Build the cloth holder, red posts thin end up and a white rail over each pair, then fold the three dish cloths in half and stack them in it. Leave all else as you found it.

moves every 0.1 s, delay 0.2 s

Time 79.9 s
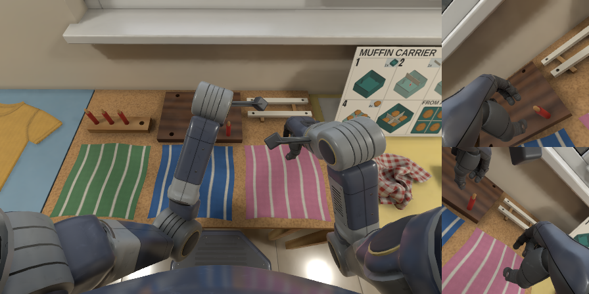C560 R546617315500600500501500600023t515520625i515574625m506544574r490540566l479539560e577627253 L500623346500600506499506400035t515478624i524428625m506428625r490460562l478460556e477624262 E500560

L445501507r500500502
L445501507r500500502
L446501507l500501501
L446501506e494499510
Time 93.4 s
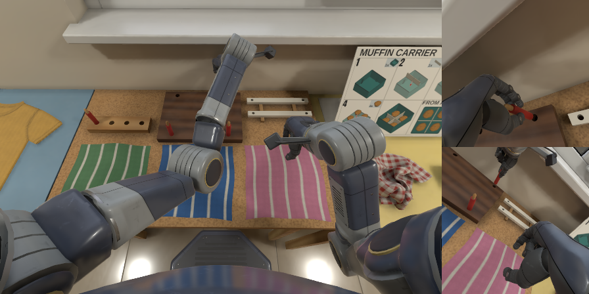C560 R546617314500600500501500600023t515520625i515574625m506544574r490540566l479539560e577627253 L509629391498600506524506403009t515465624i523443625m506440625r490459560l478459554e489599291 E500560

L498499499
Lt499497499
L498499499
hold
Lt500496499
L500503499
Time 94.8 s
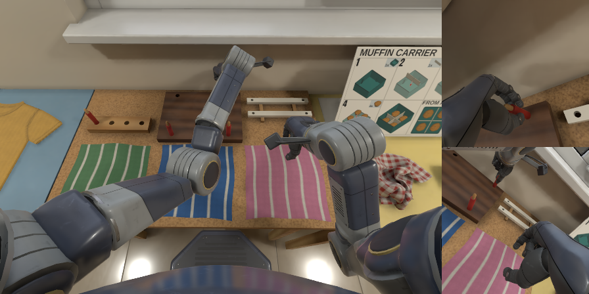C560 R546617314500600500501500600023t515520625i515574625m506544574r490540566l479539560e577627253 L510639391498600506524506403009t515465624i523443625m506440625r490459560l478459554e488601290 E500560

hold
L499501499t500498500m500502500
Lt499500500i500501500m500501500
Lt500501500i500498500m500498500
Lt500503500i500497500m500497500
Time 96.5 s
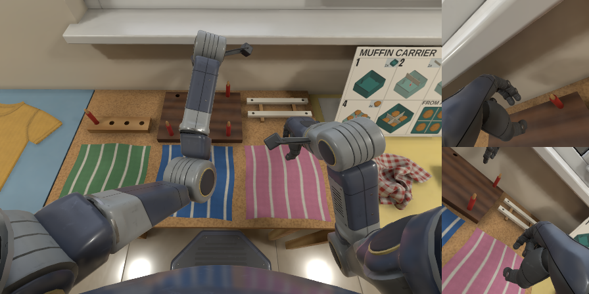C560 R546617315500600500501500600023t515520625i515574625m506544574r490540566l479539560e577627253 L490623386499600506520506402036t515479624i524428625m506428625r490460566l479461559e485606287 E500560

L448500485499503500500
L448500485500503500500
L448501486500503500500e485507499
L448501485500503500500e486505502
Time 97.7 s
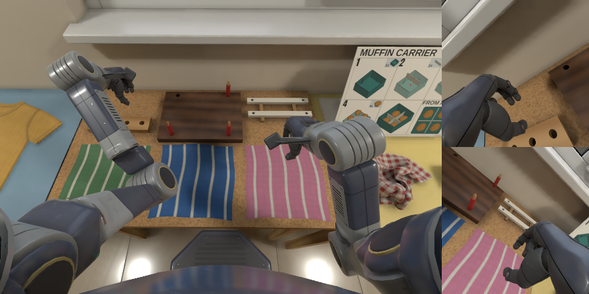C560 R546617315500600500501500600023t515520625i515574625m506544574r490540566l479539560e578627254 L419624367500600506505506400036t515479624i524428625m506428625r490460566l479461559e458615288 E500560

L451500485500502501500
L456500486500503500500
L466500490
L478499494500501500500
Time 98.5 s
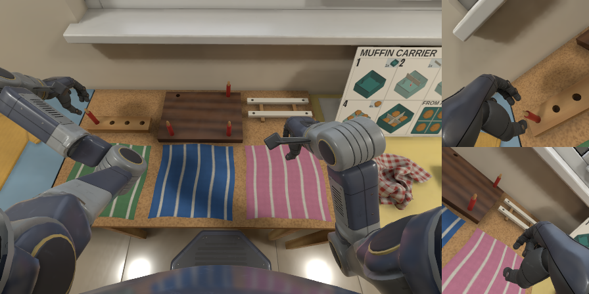C560 R547617315500600500501500600023t515520625i515574625m506544574r490540566l479539560e578627253 L389625358501600506499506400036t515479624i524428625m506428625r490460566l479461559e443610295 E500560

hold
L501500499
L502500499
hold
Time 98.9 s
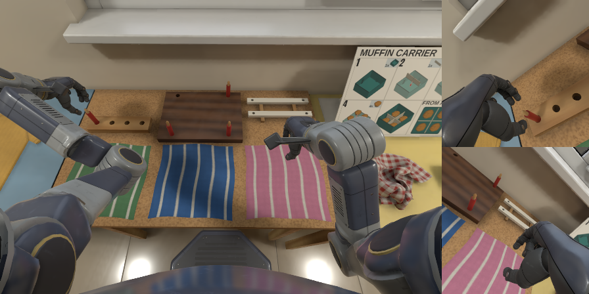C560 R547617315500600500501500600023t515520625i515574625m506544574r490540566l479539560e578627253 L389625358500600506500506400036t515479624i524428625m506428625r490460566l479461559e443610295 E500560

hold
hold
L499509500t500491500i500508500m500508500
L499519500t500488500i500511500m500512500
L499524499t500489500i500512500m500511500
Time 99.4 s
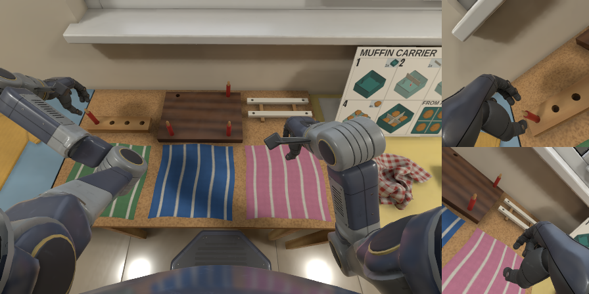C560 R547617315500600500501500600023t515520625i515574625m506544574r490540566l479539560e578627253 L389626358500600506500506400035t515478624i524428625m506428625r490460566l479461559e444611294 E500560

L500525499t501492498i500504499m500504498r500500499
L500520499t500499500i500503500m500502500r500499500
L501514499t501494498i499503499m500504499
L501507499t502484495i498510497m500509497r500499498l500500498
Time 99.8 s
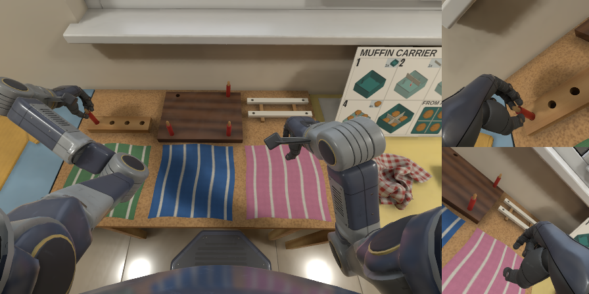C560 R547617315500600500501500600023t515520625i515574625m506544574r490540566l479539560e578627253 L389636358500600506500506400011t515466624i524439625m506439624r490460566l479461559e445614290 E500560

Lt503472487i498514494m499514493r500500497l501500497
Lt503474489m499512494
Lt502477491i498512496m500511495r500500497l501499497
Lt502480492r500500497
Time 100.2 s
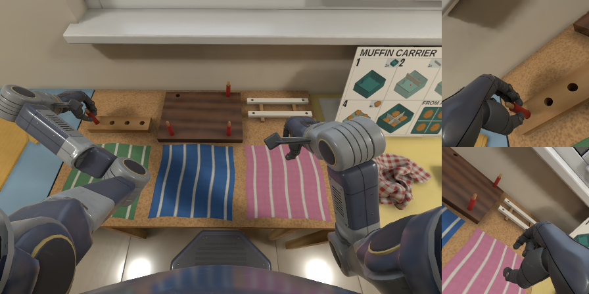C560 R546617315500600500501500600023t515520625i515574625m506544574r490540566l479539560e578627253 L389639358500600506500506400006t515463623i524441625m505442624r490459563l479461557e445615289 E500560

Lt501483493i498510496m500509496l500500498
Lt500488495i498509497m500507497r500500497l500500498
Lt500491497i498507498m500505498l500500498
L500498500t500494498i498505498m500504498r500499497l500499498
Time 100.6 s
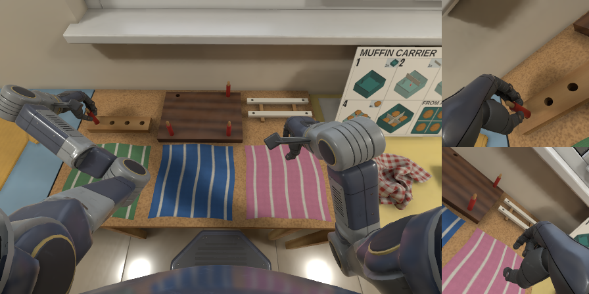C560 R546617315500600500501500600023t515520625i515574625m506544574r490540566l479539560e578627253 L389639358500600506500506400006t516463623i524441625m506442625r490459561l479460555e445615289 E500560

L500488500l500499498
L502477500t500494498i499505498m500503498e500492510
L511472504500499500500t500492498m500503499r499499499l500499499
L522475509500498500500t500489496i499507498m500505498
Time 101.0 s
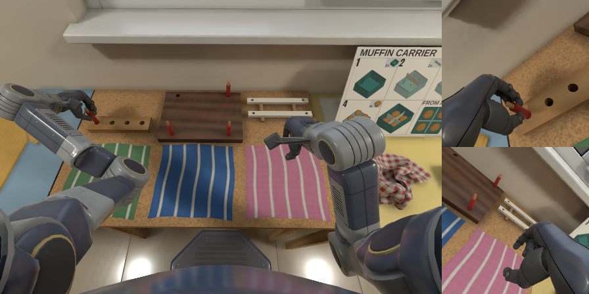C560 R547617315500600500501500600023t515520625i515574625m506544574r490540566l479539560e578627253 L389636358500600506500506400007t515464623i524441625m506442624r491459557l479459552e445613291 E500560

L535485515500497500500t501487496i498508498m500506498r499499499
L544495519500495500500r500499499
L548500521500495500500t500489496
L548500521500495500500t500491497i499506498m500505498
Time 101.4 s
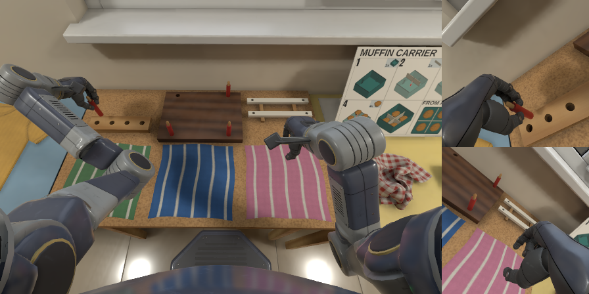C560 R547617315500600500501500600023t515520625i515574625m506544574r490540566l479539560e578627254 L398628363500600506502506400007t515464623i524441625m506442625r490458556l478458551e449613293 E500560

L548500521500495500500t500493497i499505498m500503498e525500495
L547500521501495500500t500494498i499504498
L547500521501495500500t500495499m500502499
L548500521500495500500t500492498i499505499m500503499
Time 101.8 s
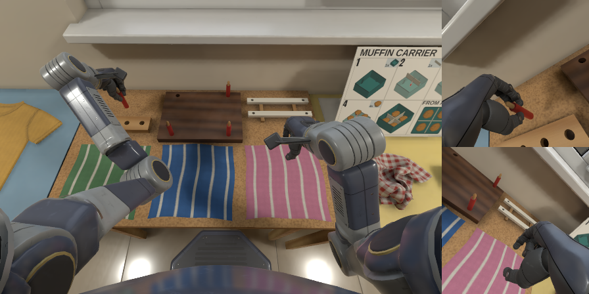C560 R546617315500600500501500600023t515520625i515574625m506544574r490540566l479539560e578627253 L422628374500600506511506401007t515464623i524441625m506442624r490457556l478458551e463614289 E500560

L548500521500495500500t501487496i498507498m500505498
L547500521500495500500
L544501520500495500500t500490497
L541501518501496500500t500492497i499506498m500504498
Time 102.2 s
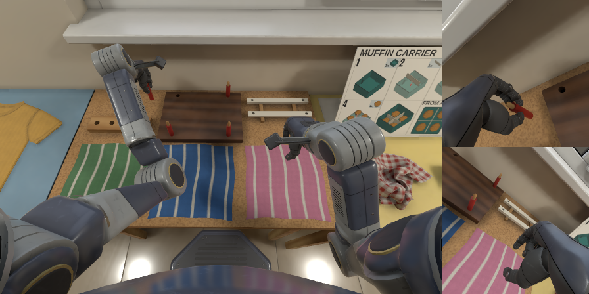C560 R546617315500600500501500600023t515520625i515574625m506544574r490540566l479539560e578627253 L443628383499600506519506402007t515464623i524441625m506442625r490457556l478458551e470612289 E500560

L531501513t500493497i499505498
L519502507t500494498m500503499
L508501503
L502500500t500490497i499506498m500504498
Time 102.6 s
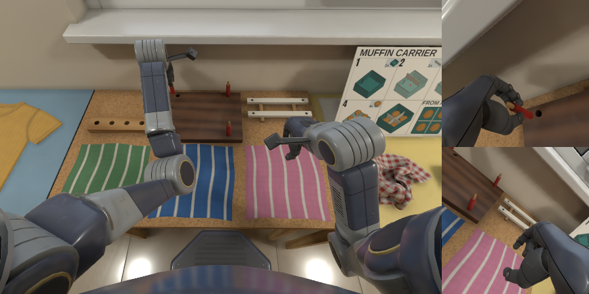C560 R546617314500600500501500600023t515520625i515574625m506544574r490540566l479539560e577627253 L457629390498600506523506403007t515464623i524441625m506442624r490457556l478458551e474609290 E500560

Lt501488496m500505498
hold
hold
Lt500490497
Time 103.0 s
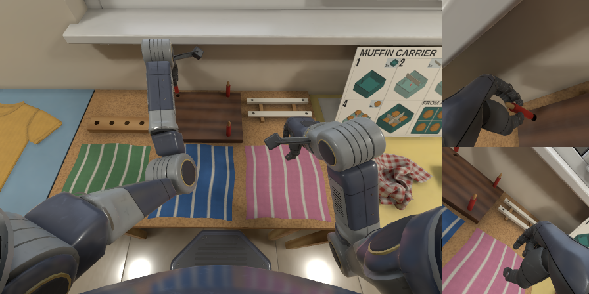C560 R546617314500600500501500600023t515520625i515574625m506544574r490540566l479539560e577627253 L460629391499600506523506403007t515464623i524441625m506442624r490457556l478458551e474609291 E500560

Lm500504498
L498499499
Lt500491497
hold
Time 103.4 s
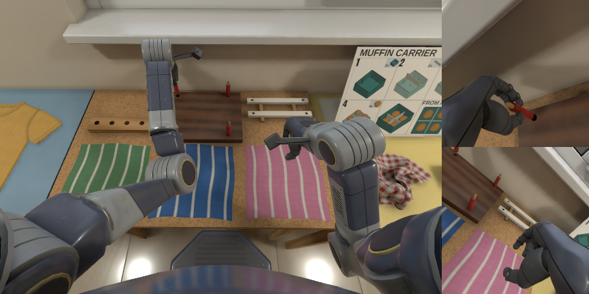C560 R546617314500600500501500600023t515520625i515574625m506544574r490540566l479539560e577627253 L460629391499600506523506403007t515464623i524441625m506442625r490457556l478458551e474609291 E500560

Lt500492497
hold
L499504499
L499511499t501490497
L499515499t501488496i498507497m500505498e501502497
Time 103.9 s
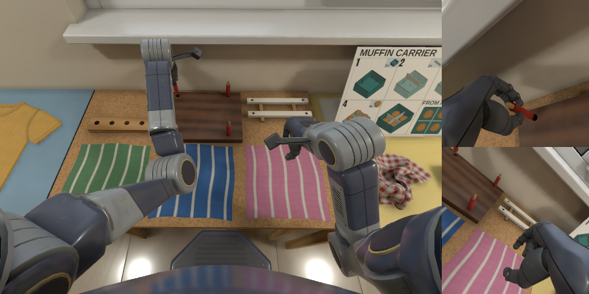C560 R546617314500600500501500600023t515520625i515574625m506544574r490540566l479539560e577627253 L459630391499600506523506403007t515464623i524441625m506442624r490457556l478458551e474609291 E500560

L500515499
L500514499500500500500
L500513499t501487496i498508498
L499508499t501486495m500506497
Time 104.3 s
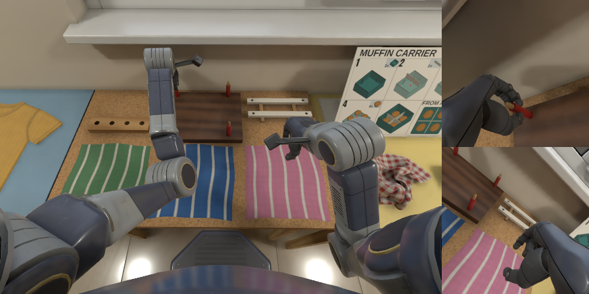C560 R546617315500600500501500600023t515520625i515574625m506544574r490540566l479539560e577627253 L459636391499600506523506403007t515464623i524441625m506442624r490457556l478458551e474610289 E500560

L500503499i498509497
Lt501488496i499508497
Lt501489497m501505498
Lt501490497i499507498
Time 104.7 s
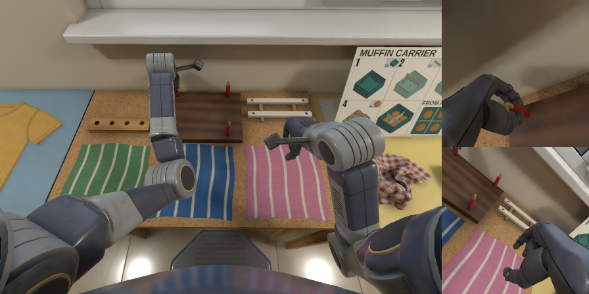C560 R546617315500600500501500600023t515520625i515574625m506544574r490540566l479539560e577627253 L459639391499600506524506403007t515464623i524441625m505443624r490457556l478458551e474611288 E500560

R501500506 L499501499t500495498i499503499m500502499
R503502519 Lt500499500i499500500m499500500
R505505532501500500500 L500502499t500501500i499498500m499499500
R506507543 Lt500502500i500497500m500497500
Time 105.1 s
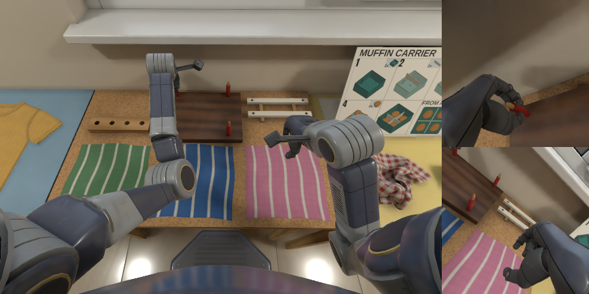C560 R547618317500600500501500600023t515520625i515574625m506544574r490540566l479539560e578627254 L459639391499600506524506403008t515465623i524441625m506442624r490457556l478458551e474611288 E500560

R507507548501499500500e517488524 L500500499t500503500i500497500m500496500
R508507550502499500500e516486525 Lt500509500i500492500m500491500r500501502l500501501
R508507550 L499491499t500511500i500490500m500489500r500503503l500501503
R508507550 L497478499t500509501m501491501r500502506l500501503
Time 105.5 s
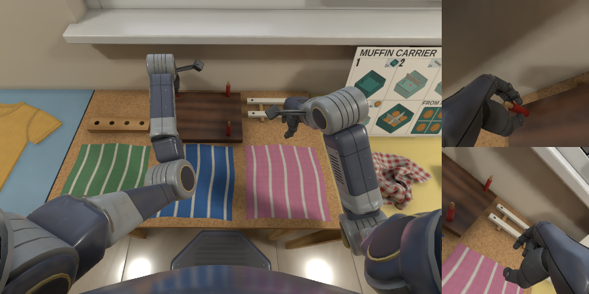C560 R550621336500600500500500600023t515520625i515574625m506544574r490540566l479539560e584623262 L459640391499600506524506403015t515468624i524437625m505438625r490457556l478458551e474611288 E500560

R508507550502500500500 L495468496r500501504l501502505
R508507550 L492463492r500500503l500500503
R508508550502500500500e504483526 L488468482499502500500t500501500r500500502l500500503
R507510549e502482525 L482480468499503500500r500500502l500500502
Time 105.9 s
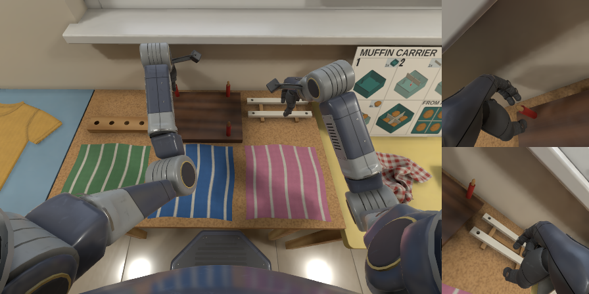C560 R553624359500600501500499600023t515520625i515574625m506544574r490540566l479539560e588616274 L458630390499600506523506403035t515478625i524428625m506428625r490460562l478460556e474610290 E500560

R507516545502500500500e497486521 L478491457499504500500r500500502
R506524538e494491515 L477495453499504500500r500500502
R504527528 L477497452498504499500r500500502l501500501
R502522517 L477497452498505499500
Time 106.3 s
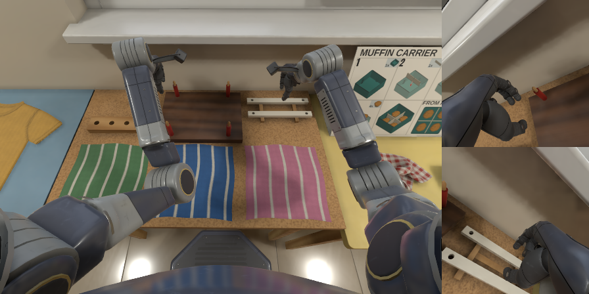C560 R557631379500600502500498600023t515520625i515574625m506544574r490540566l479539560e588609285 L450622376499600506519506402035t515478624i524428625m506428625r490460564l478460558e473613286 E500560

R501513508 L477497452498505500500
R500505502 L477497453498504500500e492511485
L477497453498504500500e492509487
L477497452498504500500l500501501e490509488
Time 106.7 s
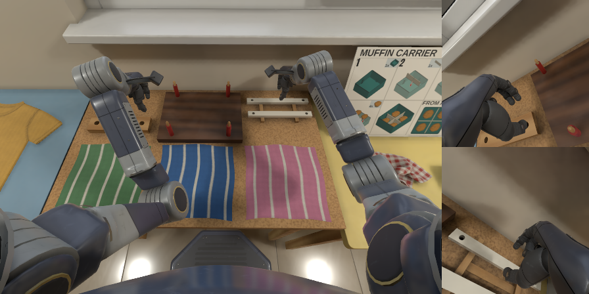C560 R558639387500600503500497600023t515520625i515574625m506544574r490540566l479539560e586608288 L439620352499600504512504401035t515479624i524428625m506428625r490460566l479460559e468621275 E500560

L476497453498504499500
L477497453498505499500
R500499500 L477497454498504500500
L478497455498504500500
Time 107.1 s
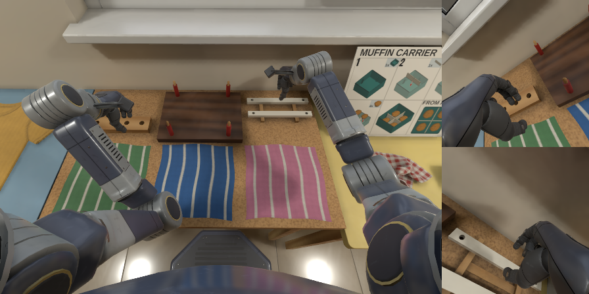C560 R558639387500600503500497600023t515520625i515574625m506544574r490540566l479539560e586608288 L430618332500600502505502400035t515479624i524428625m506428625r490460566l479461560e463625270 E500560

L482498464
L489498478499502500500e488502497
L492498488e476506488
L495500491e472508481
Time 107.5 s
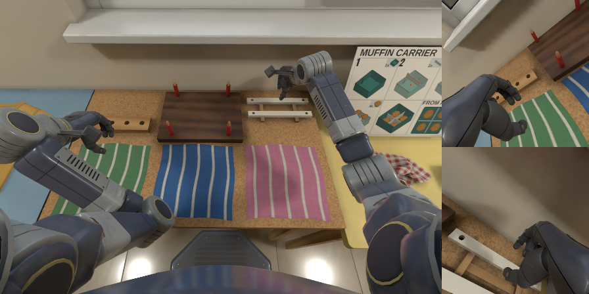C560 R558639387500600503500497600023t515520625i515574625m506544574r490540566l479539560e586608288 L423617318500600501501501400035t515479624i524428625m506428625r490460566l479461560e460626269 E500560

L498501494500500499500e484505487
L500500497
hold
hold
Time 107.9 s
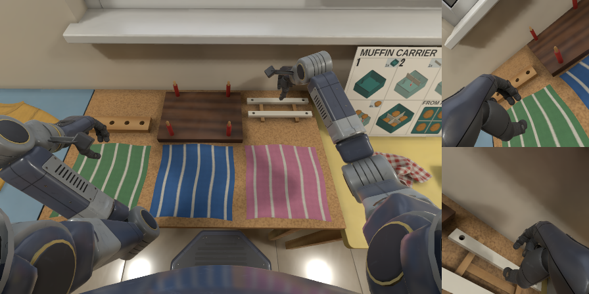C560 R558639387500600503500497600023t515520625i515574625m506544574r490540566l479539560e586608288 L421617315500600500500500400035t515479624i524428625m506428625r490460566l479461560e451629263 E500560

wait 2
Lt500502500i499496501m500502499
Lt500511501i497486502m499515490
Lt500523501i496475501m499527471
Lt501526500i495476499m500523459
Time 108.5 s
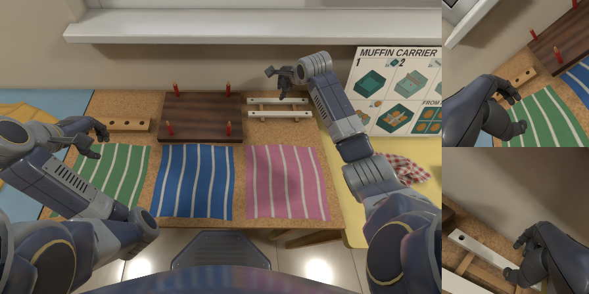C560 R558639387500600503500497600023t515520625i515574625m506544574r490540566l479539560e586608288 L421617315500600500500500400036t514479624i524427626m506428625r490460566l479461560e451629263 E500560

Lt501523497i494481496m501512463
Lm501501480
Lm500501491
Lm500500497
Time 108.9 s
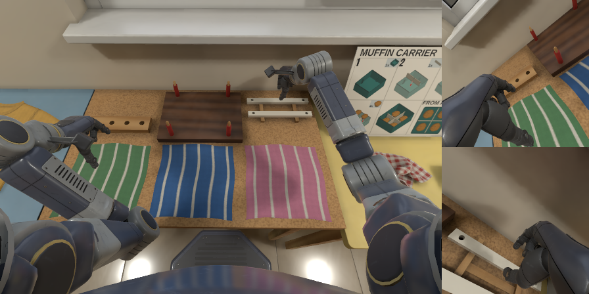C560 R558639387500600503500497600023t515520625i515574625m506544574r490540566l479539560e586608288 L421617315500600500500500400064t515506625i518399625m506456583r490460566l479461560e451629263 E500560

R500500499t500504500i500499500
R500509499t500507500i500496500 Lm500500499
R500521498
R500525498500501500500t500505500i500496500
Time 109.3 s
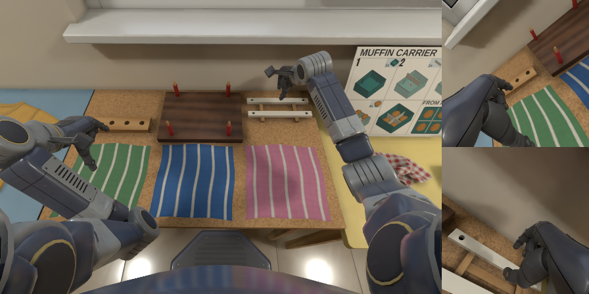C560 R558639387500600503500497600023t515521625i515573625m506544574r490540566l479539560e586608288 L421617315500600500500500400072t515512623i515394624m506456575r490460566l479461560e451629263 E500560

R500521499t500505500i500496500
R500512499t500505500i500496500
Rt500499500i500496500
Ri500496500
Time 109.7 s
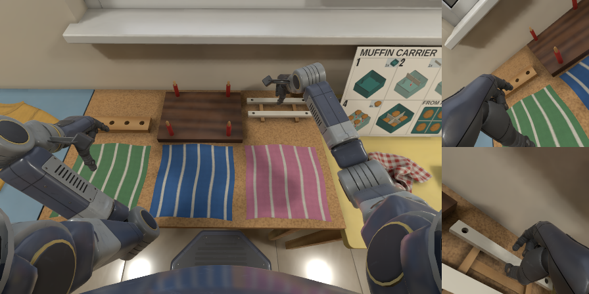C560 R558649387500600503501497600012t515529625i515568625m506544574r490540566l479539560e584611286 L421617315500600500500500400072t515512623i515394624m506456574r490460566l479461560e451629263 E500560

R500499499i500496500
Ri500496500
Ri500496500
Ri500495500
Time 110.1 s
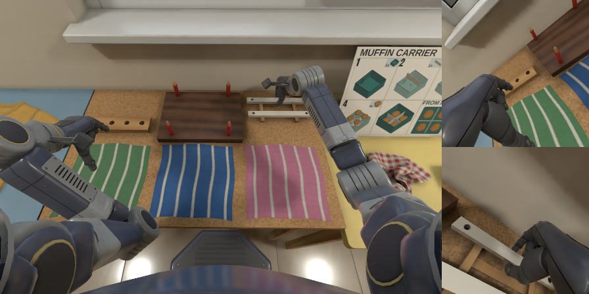C560 R558649387500600503501497600011t515528625i516565625m506544574r490540566l479539560e584611286 L421617315500600500500500400072t515512623i515394624m506456574r490460566l479461560e451629263 E500560

R500496499t500503500i500499500
R500485499t501509498i501495498m500500499r500500499l500500499
R500471500t501515496i501490496m500500497r500500497l501500497
R500459499t501516495i502486495e508486511
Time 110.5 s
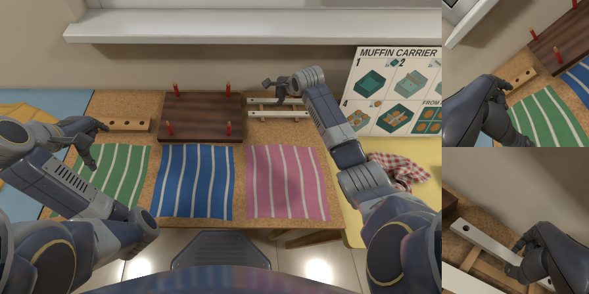C560 R558648387500600503501497600011t515527625i516562626m506544574r490540566l479539560e584610286 L421617315500600500500500400072t515512623i515394624m506456574r490460566l479461560e451629263 E500560

R497454499t501514496m500500497r500500497l501501497e508483514
R488456500m500500497r500500497l501500498e502482517
R474465501m500500497r500500497l500500498
R462480502m500500497r500500497l500500498
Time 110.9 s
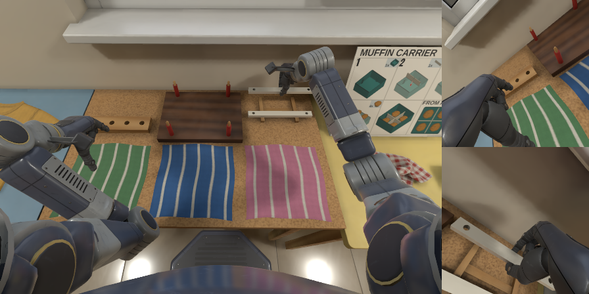C560 R557631387500600503501497600008t515530624i515562625m506544571r490540563l479540556e587604291 L421617315500600500500500400072t515512623i515394624m506456574r490460566l479461560e451629263 E500560

R453493502
R450499503m500500497r500501497l500501498
R450500503
R450500502m500500497l500501498e475490516
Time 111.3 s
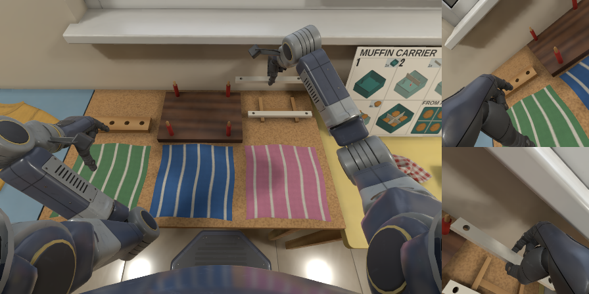C560 R542624388500600503500497600008t515530624i515562625m506544568r490540560l479540554e581601297 L421617315500600500500500400072t515512623i515394624m506456574r490460566l479461560e451629262 E500560

R450500502m500500497r500501499e473488516
R451500502e470488515
R451499502
R450499502m500501499r499501499l500501499
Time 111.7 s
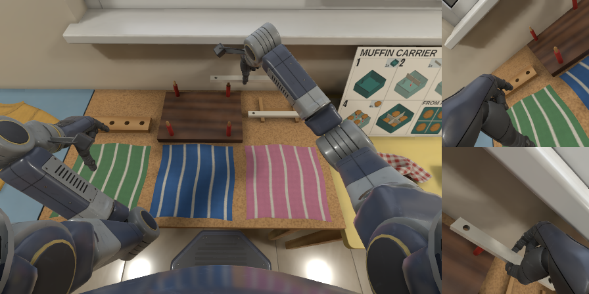C560 R517624390500600503501497600008t515530624i515562625m506544564r490541557l478541552e566596306 L421617315500600500500500400072t515512623i515394624m506456574r490460566l479461560e451629262 E500560

R451500502
R454501502
R460501502r500501499
R471502501
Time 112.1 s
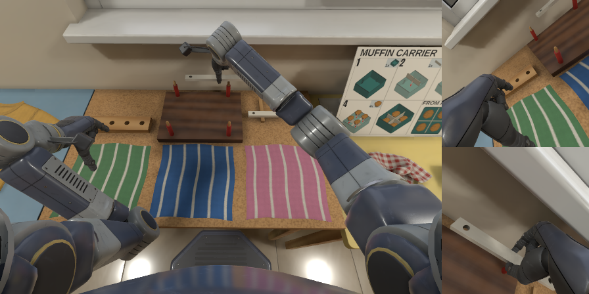C560 R498624391500600503500497600009t515530624i515562625m506545563r490542556l478542551e554591309 L421617315500600500500500400072t515512623i515394624m506456574r490460566l479461560e451629262 E500560

R483502500
hold
R500499499
hold
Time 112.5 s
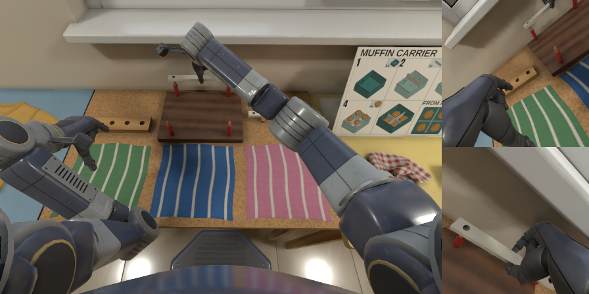C560 R484626392500600503501497600009t515530624i515562625m506545563r490543556l478542551e542586310 L421617315500600500500500400072t515512623i515394624m506456574r490460566l479461560e451629262 E500560

hold
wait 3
R502499499
hold
hold
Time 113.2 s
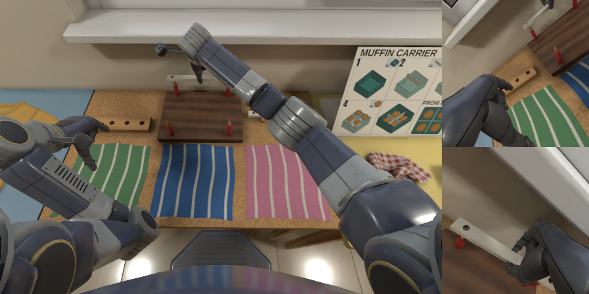C560 R484625392500600503501497600009t515530624i515562625m506545563r490543556l478542551e542587310 L421617315500600500500500400072t515512623i515394624m506456574r490460566l479461560e451629263 E500560

hold
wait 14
R501504499500500501500
R502509499
R502510499500500501500
